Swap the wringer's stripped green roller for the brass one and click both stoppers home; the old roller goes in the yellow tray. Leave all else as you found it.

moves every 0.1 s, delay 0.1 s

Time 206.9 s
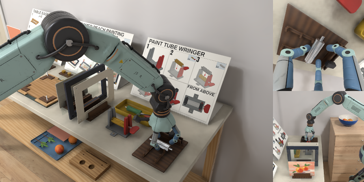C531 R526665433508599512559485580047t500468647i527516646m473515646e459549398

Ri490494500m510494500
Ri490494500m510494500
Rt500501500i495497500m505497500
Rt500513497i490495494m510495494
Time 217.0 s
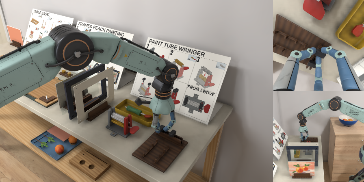C531 R526661447499600499559501580018t500484647i515508648m484509647e459560407

R500499500t500531477i463479464m538479466
R500492500t500532476i461478461m540478462
R500483501
R496476502t500529478m539479463
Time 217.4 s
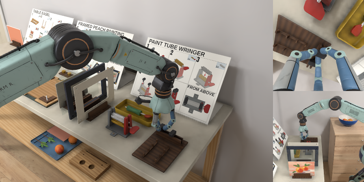C531 R526658447499600499559501580012t500488644i513506645m486507645e458559407

R489472504t500529479
R475471509
R463475513501500500500
R456479515
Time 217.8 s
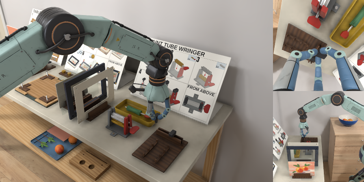C531 R518647450500600499559500580011t500490643i513505645m486507645e453549407

R454483516500500500500t500520486i460486464m540483464
R454487516500500500500t500513491i465489469m533485470
R453489516501500500500t500498506i483500490m522487478
R453491516t500474524i514518519m488504511
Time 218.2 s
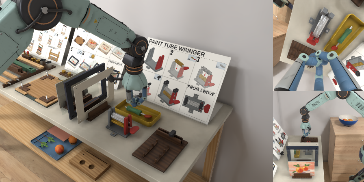C531 R498640457501600500560499580010t500519622i493486628m505500636e441534408

R466494511500500500500t500476525i512517517m489503510
R486498504i506515511m492500507
Rt500487511i497507501m503500499
Rt500489508i496505500m503503499
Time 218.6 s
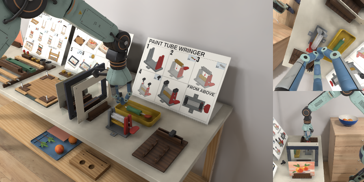C531 R486638461502600501560498580001t500508639i509498647m491500647e433527408

R500500500500500500500t500488508i497505500m502504499
Rm503504499
hold
Rt500489507i496505499
hold
Rm505503499
Ri495504499
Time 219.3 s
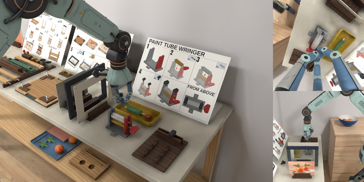C531 R486638461502600501560498580002t500507640i509498647m490501647e433527408

hold
hold
hold
hold
hold
hold
hold
hold
hold
hold
hold
hold
hold
hold
Ri495504499
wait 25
R505495498i497502499m504502499
R512491495t500485506i500504499m501504499
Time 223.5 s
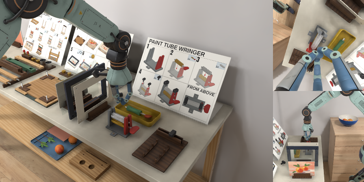C531 R486638461502600501560498580002t500507640i510498647m489501647e433527408

R526494489t500477507i507508500m494508500
R539500483t500471506i512512500m489510499
R546506481499500501500t500478503i511510499m490509499
R547510480t500488500i507508499m493506499
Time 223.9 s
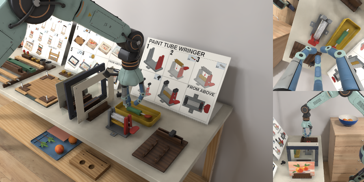C531 R497635456501600501560498580015t500486647i516505647m484507647e438529407

R546513480t500492500i503505500m497504500
R545514481500500500500t500497499
R546517481
R544519481499500500500
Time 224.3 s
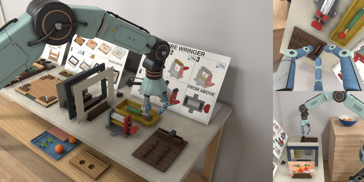C531 R517640448500600500560500580036t500473647i523513646m478513646e450542405

R538521484
R532522487
R519519492
R508515497
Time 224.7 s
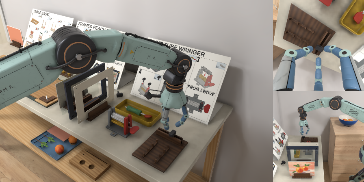C531 R535651440499600499559501580035t500474647i523513647m478513646e461559403

R502509500
R500504500
hold
R500500500
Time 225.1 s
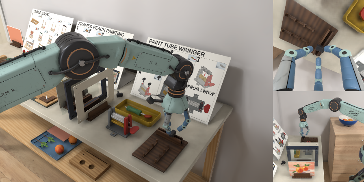C531 R536654440500600499560501580035t500474647i523513647m478513646e463563403

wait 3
R500507501
R500514501500499500500
R500516500
R501513500t500505500i496498500m504498500
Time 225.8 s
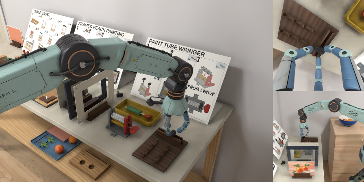C531 R536657440500600499559501581035t500474647i523513647m478513646e463565403

R500508500
R500504500t500505500i495498500m504498500
Rt500505500i495497500m504497500
Rt500505500i496497500m504497500
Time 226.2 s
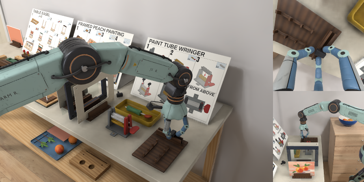C531 R536661440500600499559501581027t500479647i519511647m481511647e464568403

Rt500505500i495497500m504497500
Rt500505500i495497500m505498500
Rt500506497i493496496m507496496
Rt500516491i479488487m520489487
